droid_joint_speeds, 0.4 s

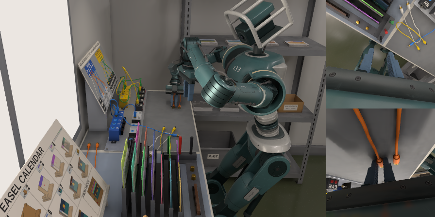R joints 38 81 -62 84 124 -67 -103, 379 -423 16, 4 58 -81, -100 4 -2, 13. L joints 113 48 -81 122 118 -103 -81, 328 166 316, 1 1 -100, 35 -94 0, 32. Torso joints 381. Base. Camera 401 1388 807, 2 -91 -41, -100 -3 2

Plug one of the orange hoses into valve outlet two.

[0.12, 0.25, 0.16, 0.29, 0.03, -0.12, 0.11, 0.94, 0.00, 0.00, 0.00, 0.00, 0.00, 0.00, 0.00, 0.71, 0.000, 0.000, 0.000, 0.000]
